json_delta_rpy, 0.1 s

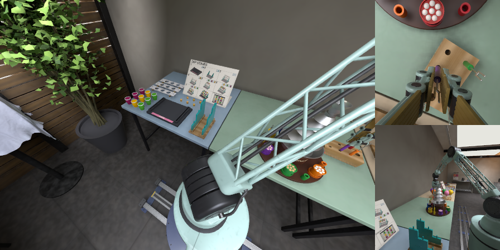R -530 -643 898, 0 0 -100, 30 -95 0, 11. Base. Camera 21 141 1443, 35 -59 -73, -86 -51 0

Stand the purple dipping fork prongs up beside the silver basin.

{"arm": {"position": {"x": 6.4, "y": 13.6, "z": 11.1}, "rotation": {"roll": 0.1, "pitch": -0.1, "yaw": 1.3}, "grip": 0.00}}
